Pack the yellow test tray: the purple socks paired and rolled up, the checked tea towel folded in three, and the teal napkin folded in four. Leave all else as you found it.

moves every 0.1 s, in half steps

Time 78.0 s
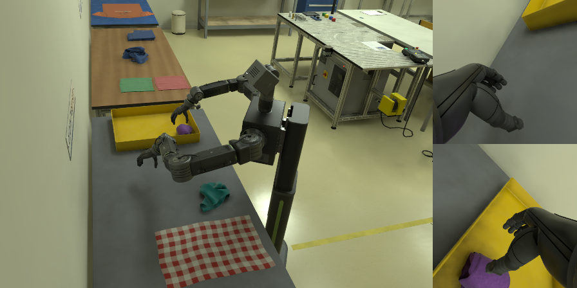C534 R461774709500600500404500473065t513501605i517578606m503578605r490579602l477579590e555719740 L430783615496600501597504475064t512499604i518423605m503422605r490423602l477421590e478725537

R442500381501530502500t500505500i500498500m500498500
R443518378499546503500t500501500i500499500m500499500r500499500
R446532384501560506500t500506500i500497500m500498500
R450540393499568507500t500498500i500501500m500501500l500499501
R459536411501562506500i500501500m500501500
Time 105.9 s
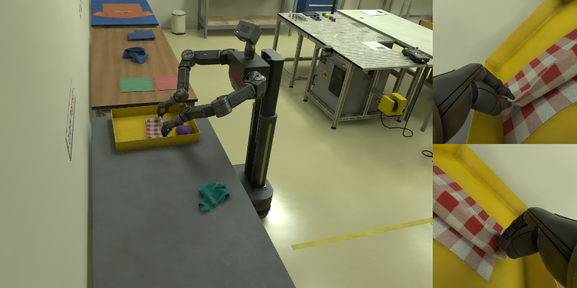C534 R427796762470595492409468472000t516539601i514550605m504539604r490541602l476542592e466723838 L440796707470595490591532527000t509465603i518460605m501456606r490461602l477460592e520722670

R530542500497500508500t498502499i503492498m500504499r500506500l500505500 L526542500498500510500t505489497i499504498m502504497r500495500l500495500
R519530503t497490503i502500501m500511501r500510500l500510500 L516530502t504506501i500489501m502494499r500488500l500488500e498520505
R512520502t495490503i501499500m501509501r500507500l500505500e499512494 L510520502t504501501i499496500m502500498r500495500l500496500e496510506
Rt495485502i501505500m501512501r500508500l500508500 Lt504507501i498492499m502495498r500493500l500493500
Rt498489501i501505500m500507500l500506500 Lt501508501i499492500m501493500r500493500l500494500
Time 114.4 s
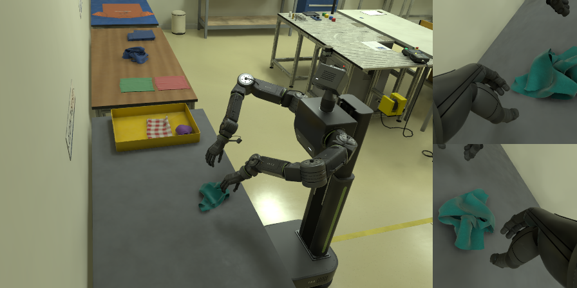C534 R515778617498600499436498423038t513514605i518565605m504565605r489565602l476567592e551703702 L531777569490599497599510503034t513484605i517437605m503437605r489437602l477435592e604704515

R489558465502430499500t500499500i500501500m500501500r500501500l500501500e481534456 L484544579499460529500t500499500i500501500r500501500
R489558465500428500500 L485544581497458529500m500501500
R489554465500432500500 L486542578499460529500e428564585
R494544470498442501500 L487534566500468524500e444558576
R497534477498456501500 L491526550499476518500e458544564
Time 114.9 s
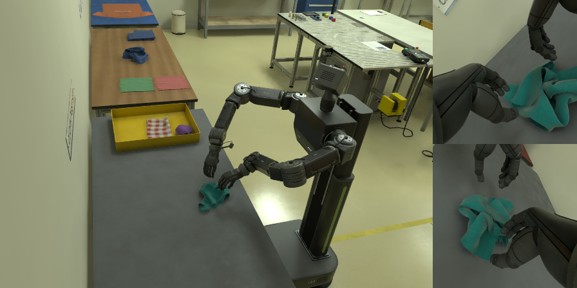C534 R513789611500600500477500403039t513513605i518565605m504565605r489566602l476568592e548713694 L527785583474596491592528528032t513483605i517438605m503438605r489438602l477436592e590717529

R501520487498472501500 L497514529498486512500
R502510495498486501500 L501508513
hold
L503500501
hold
hold
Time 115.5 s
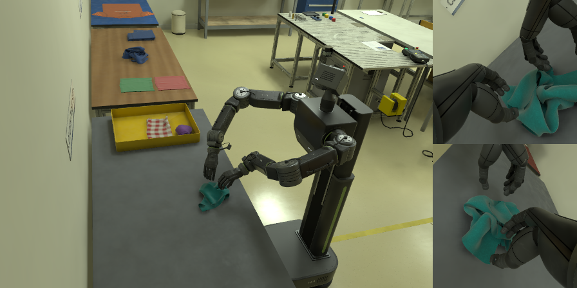C534 R513791609500600499485499401039t513513605i518565605m504565605r489566602l476568592e548718693 L527787586471595489590531532032t513483605i517438605m503438605r489438602l477436592e587720534

R502504499 L499510498
R504512498 L497524497
R504520498 L491542495
R504522498 L487554495t500498500i500502500m500502500r500502500l500502500
R502520499501500502500 L486552493500498500500t500492498i500504499e497532514
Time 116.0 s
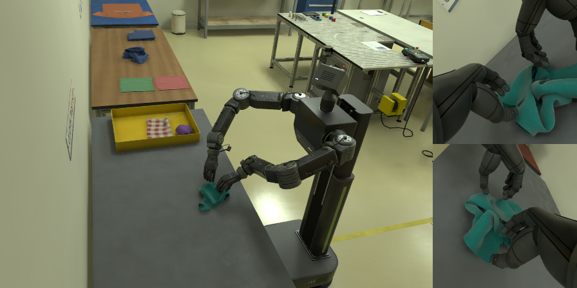C534 R513794609500600499485499401039t513513605i518565605m504565605r489566602l476568592e548720692 L525793585471595489590531532030t513482605i517439605m503439605r489439602l477437592e587724535

R504514498 L489544494t500498500i500503500m500502500r500502500e496522515
R504512498 L491526495t500496500i500502500r500506500l500506500e499512507
R504510498 L492512497t501488497i500507499m500504499r500506500l500506500e500510504
R502510499 L494502496t500497500i500504500m500505500l500503500e499504503
R502510499 L495500498t500498500i500504500r500505500l500505500
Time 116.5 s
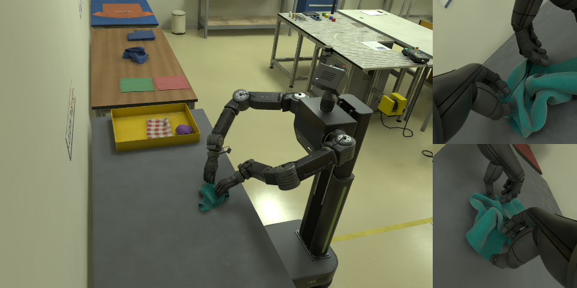C534 R513797609499600499485499401039t513513605i518565605m504565605r489566602l476568592e548721691 L523798584471595489589531532015t513473603i517446605m503444605r489445602l477443592e587727536

R503512501 L495498498t499501502i500503501m500504501
R503512501 L495498498i500504500m500505500r500505500l500505500
R503512501 L495496498t500497500i500505500m500505500l500504500
R502512499 L497496497t501494498i500504499m500502499r500505500l500506500
R502512499 L497496497t502483494i500509497m500504498r500505500l500505500
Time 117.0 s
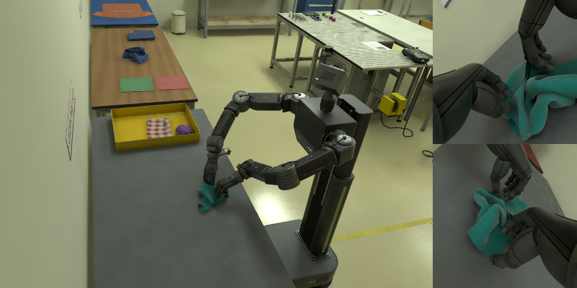C534 R513799609500600499486499401039t513513605i518565605m504565605r489566602l476568592e548723691 L521798584471595489589531532006t513469604i517452605m504450605r489452603l477451592e587727537

R502512499 L496498495t500497500i500504500m500505500r500505500l500504500
R503510501 L497498497m500503501r500506500l500506500
L497498499t499502502i500503501m500503501r500506500l500506500
R503504501 Lt500498501i500505500m500505500r500506499l500506500
Lt500497500i500505499m500505500
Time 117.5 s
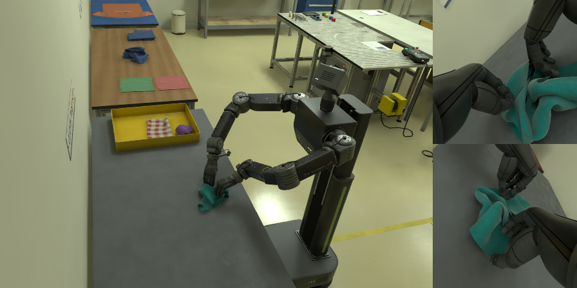C534 R513801609499600499485499401039t513513605i518565605m504565605r489566602l476568592e548725690 L520798583471595489589531532000t513467605i518456606m503456606r489461602l476459592e586727537

Lt500495500i500506498m500505500
R504498498 Lt500494499m500506499
Lt500494499m500505499
Lt502483494i499509497m501506497
Lt503470485i498516493m501509495
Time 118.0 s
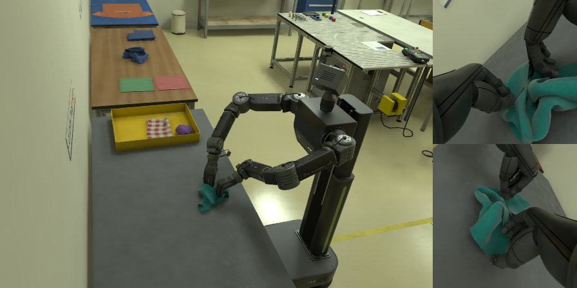C534 R513801609499600499485499401039t513513605i518565605m504565605r489566602l476568592e548725690 L520798583471595489589531532000t513465605i519458606m504460606r489462602l477460592e586727537

Lt505462477i497521489m501511493
hold
hold
Lt507469480i497520489
hold
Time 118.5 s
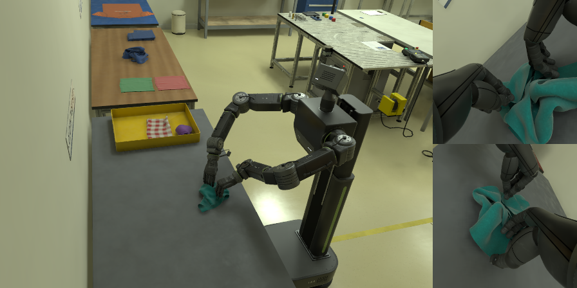C534 R513801609499600499485499401039t513513605i518565605m504565605r489566602l476568592e548725690 L520798583471595489589531532000t511457602i518460605m503460605r489462602l477460592e586727537

Lm501511494
hold
R502500499
R503504501
R503506501
R503508501502500499500
R502508499
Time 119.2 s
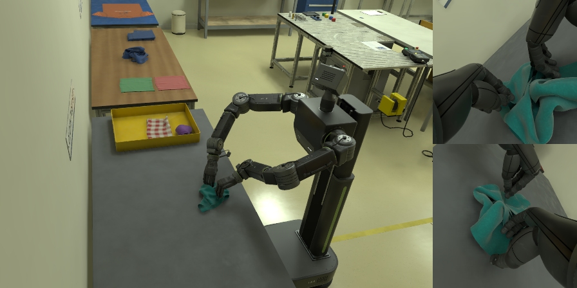C534 R513802609500600499485499401039t513513605i518565605m504565605r489566602l476568592e548726690 L520798583471595489589531532000t511457602i519460605m503460605r489462602l477460592e586727537

R502508499
R502508499
R502508499
R502506499t500506500i500495500m500495500r500495500l501496500
hold
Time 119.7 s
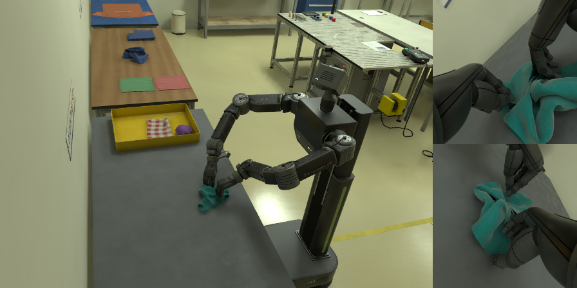C534 R513804609500600500485500401038t513513605i518564605m504564605r489565602l477567592e548727689 L520797583471595489589531532000t511457602i519460605m503460605r489462602l477460592e586727537

R503506501i500495500m500495500r500495500l500496500
Rt500506499i500495500m500495500r500494500l500496500
Ri500495500m500495500r500495500l500496500
Ri500495500m500495500r500494500l500495500
Rt500504500i500495500m500496500r500494500l500495500
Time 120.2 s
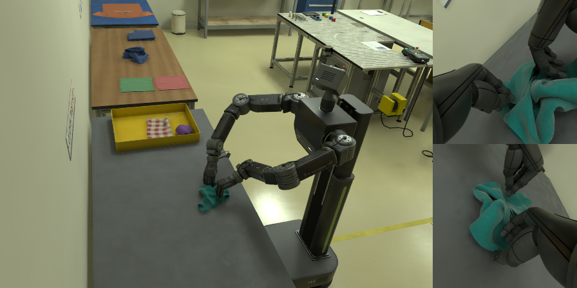C534 R512804609500600499485499401024t513520604i518557605m504556605r489556602l477560592e548727689 L520798583471595489589531532000t511457602i519460605m503460605r489462602l477460592e586727537

Rt500503500i500495500m500496500r500494500l500495500
Rt500503500i500495500m500496500r500494500l500495500
Rt500504500i500495500m500496500r500494500l500495500
Rt500504500i500495500m500496500r500494500l500494500
Rt500504500i500495500m500496500r500494500l500494500
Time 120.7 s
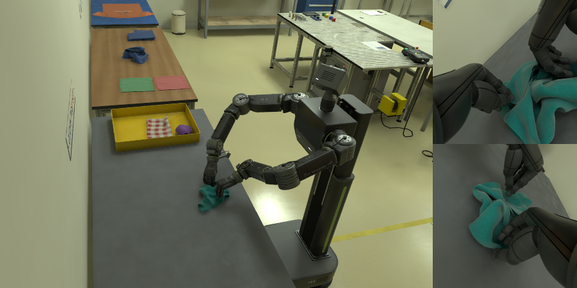C534 R512804609500600499485499401013t513524604i518550605m504550605r489546603l477552592e548727689 L520797583471595489589531532000t511457602i519460605m503460605r489462602l477460592e586727537

R504508500t500505500i500495500m500496500r500494500l500494500
Rt500505500i500495500m500496500r500494499l500494500
R504506500t500506500i500495500m500496500l500494500
Rt500507499i500495499m500496500l500494500
Rt500508499i500494498m500495500
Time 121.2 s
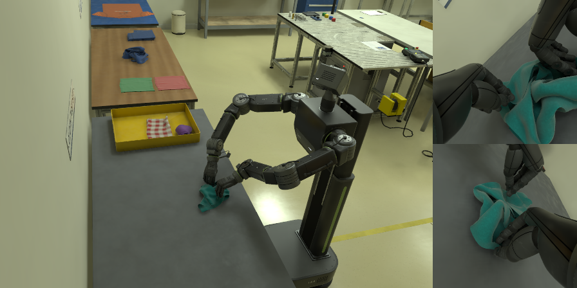C534 R513804609500600500485500401004t512526605i518543606m504544605r489539602l476542592e548727689 L521797583471595489589531532000t511457602i519460605m503460605r489462602l477460592e586727537

Rt500509499m500495500 L501500497
Rt500505499m500495500
Rt502518494i499493498m500496498
R503506501t504532486i498486494m500493495
Rt506540478i497480490m501491494
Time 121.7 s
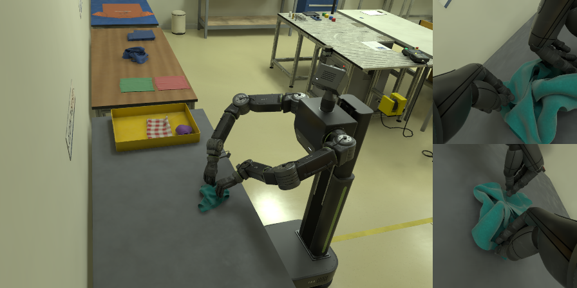C534 R513804609500600500485500401000t512530605i518542606m503541605r489539602l477540592e548727689 L521798583471595489589531532000t511457602i519460605m503460605r489462602l477460592e587727536

hold
Ri498478489
Rt505535479m503490494
hold
hold
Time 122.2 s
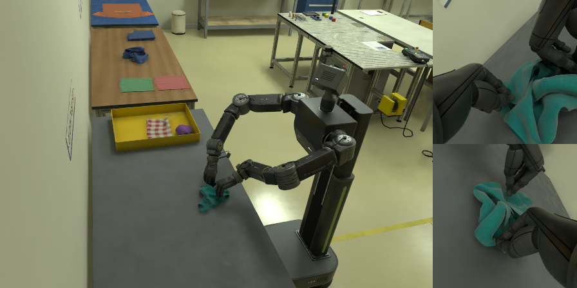C534 R513804609500600500485500401000t512539602i518538604m502541605r489539602l477540592e548727689 L520798583471595489589531532000t511457602i519460605m503460605r489462602l477460592e587727536

Rt505529482m502489495
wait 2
Rm501488494
hold
R503498501 L502494499
R503486501 L500488500
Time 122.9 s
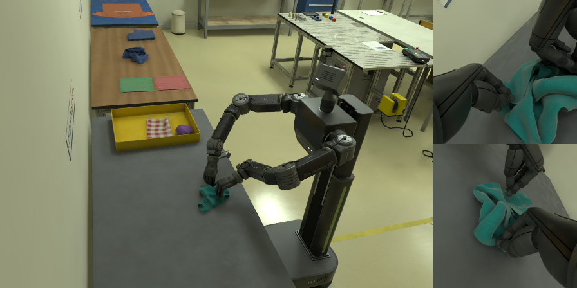C534 R513804609500600500485500401000t512540602i518538604m502542605r489539602l477540592e548727689 L520797583471595489589531532000t511457602i519460605m503460605r489462602l477460592e587727536

R502466499 L500476500
R502442499 L503464501
R499418498 L500448496t506473482e502466488
R494402501 L496432491e504452483
R482390499 L487412480e508440477
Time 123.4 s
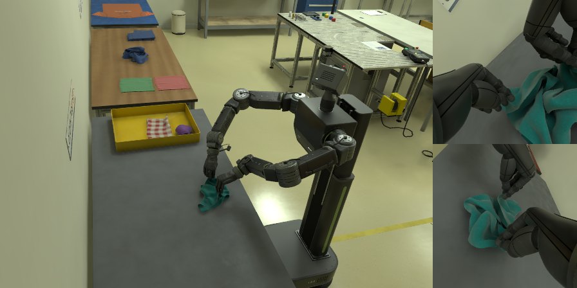C534 R512790609500600500485500401000t512540602i518538604m502542606r489539602l477540592e548720692 L520788582471595489589531532000t511454601i518462604m503459606r489462602l477460592e587722535

R472382497 L478396470e513434470
R463374494e498472496 L473384462m502512493e519430468
R458370494e496450486 L469376454t506476484e523428468
R456368493e497446477 L469370453i497516491e526428469
R454368494e495442469 L466368451e528432473
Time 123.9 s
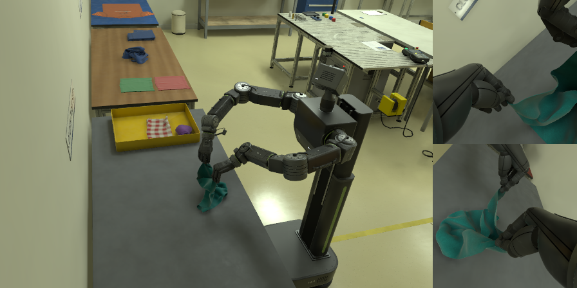C534 R504766608500600500485500401000t512540602i518538604m502542606r489539602l477540592e548710692 L514765574471595489590531532000t511451600i518463604m502459606r489462602l477460592e590708529

R451374493498504501500e497452467 L464372448504502500500e530438474
R447384492497508503500e498458464 L460376443509504501500e531444476
R442398492495514509500 L456386434513506501500
R438412492495522513500 L451394427520508500500
R431424492492528517500 L449402422526512500500
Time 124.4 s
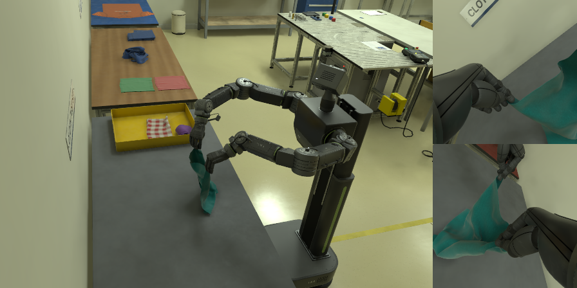C534 R492744606496600497477496403000t512540602i518538604m502542606r489539602l477540592e547702686 L505742562472596498591528532000t511450600i518463604m502460606r489462602l477460592e597698523

R429430491493532518500 L447406418530512500500
R429436491491534519500 L447410418531512502500
R431438491491532519500m502487493 L447414423529512503500
R440450493492528517500 L456426432526510504500
R453458496495522513500 L464442448521510504500
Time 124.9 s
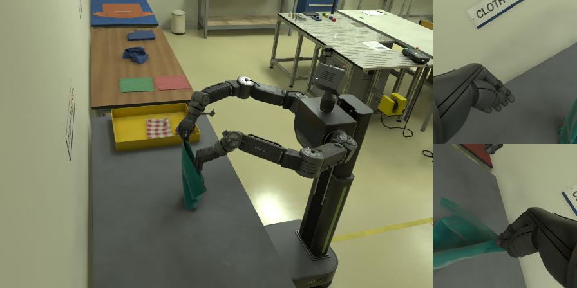C534 R477733604484598494458488410000t512540602i518538604m503543606r489539602l477540592e548697680 L494726548473594520593521529000t511450600i518463604m502460606r489462602l477460592e600696520

R471472497497516508500 L479462466514506503500
Lt502513505i500496502m501499500r500496500l500497500
Ll500496500
R501498502499502503500 L502496499
Lt502503501i499503499m501501498
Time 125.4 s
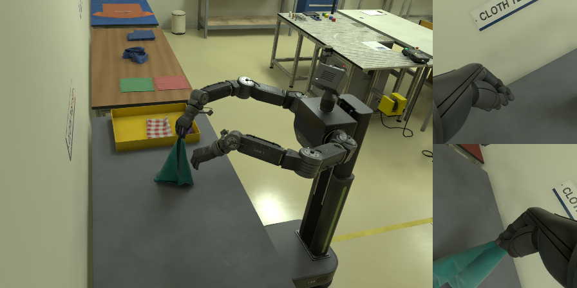C534 R474730604481598494454485413000t512540602i518538604m504543606r489539602l477540592e548696677 L492722544472593525594521528000t512453601i518460605m503459606r489459602l477457592e599697521

Lt501503501i500502500
Lt500505501i500501500m500501499
Lt499509503i501499500m500499500
Lm500499500
R505498502 Lm500499500
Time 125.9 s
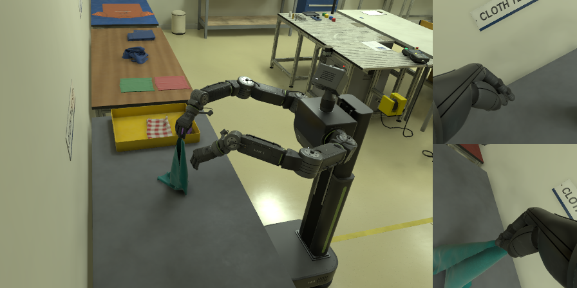C534 R474730604480598494454485413000t512540602i518538604m504543606r489539602l477540592e548696677 L492722544472593525594521528000t512454600i519460604m503458605r489458602l477456592e599697521

Re502494495 Lt499505502i501500501m500501500
hold
Lt498506502
Lt498508503i501498501m500499500
Lt498508503m500499500
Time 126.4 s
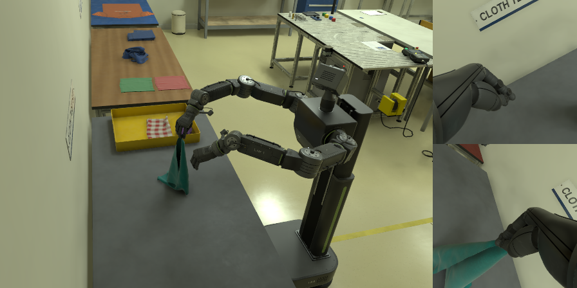C534 R474730604480598494454485413000t512540602i518538604m504543606r489539602l477540592e548695677 L492722544472593525594521528000t512455601i520459605m503459606r489458602l477456592e599697521

hold
Lt497508502
hold
hold
Lt497506502i501499500
